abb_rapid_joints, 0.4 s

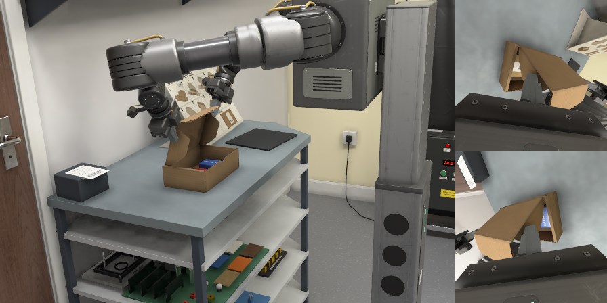R joints 88 41 -106 104 -40 5 -21, 535 -140 169, 10 57 -82, -8 -82 -57, 0. L joints 83 35 -98 101 -46 2 -21, 540 95 167, 9 -57 -82, 6 -82 57, 0. Torso joints 806. Base. Camera -297 1376 628, 43 -84 -32, -90 -44 -5
T_ROB_R: MoveAbsJ [88.3,40.7,-106.3,103.9,-40.0,5.5,-21.3], vmax, fine, tool0;
T_ROB_R: g_MoveTo 0.0;
T_ROB_L: MoveAbsJ [83.3,35.2,-98.1,101.3,-45.6,2.0,-20.8], vmax, fine, tool0;
T_ROB_L: g_MoveTo 0.0;
Set_torso [805.8];
Set_base [0.0,0.0,0.0];

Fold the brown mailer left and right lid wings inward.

T_ROB_R: MoveAbsJ [84.9,42.3,-108.7,109.4,-36.3,-0.2,-21.6], vmax, fine, tool0;
T_ROB_L: MoveAbsJ [79.9,36.7,-100.5,107.0,-42.0,-3.5,-20.5], vmax, fine, tool0;
Set_base [-0.1,0.0,0.0];
